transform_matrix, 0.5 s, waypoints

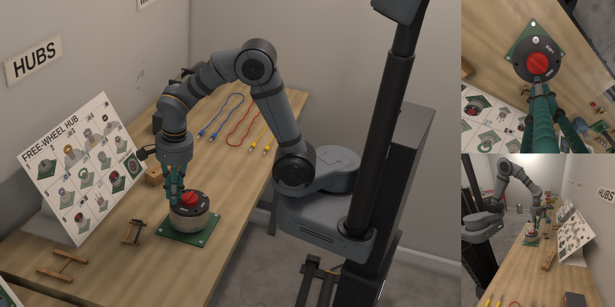R 432 241 125, 1 0 -100, -100 -8 -1, 17. Base. Camera -206 1168 1013, 38 -75 -55, -87 -49 7
matrix: 0.079 -0.997 0.008 0.432 -0.997 -0.079 -0.003 0.241 0.004 -0.008 -1.000 0.125; gripper: 0.017
base: 0.000 0.000 0.000

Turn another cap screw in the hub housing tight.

matrix: 0.894 -0.448 0.005 0.432 -0.448 -0.894 -0.003 0.241 0.006 0.001 -1.000 0.124
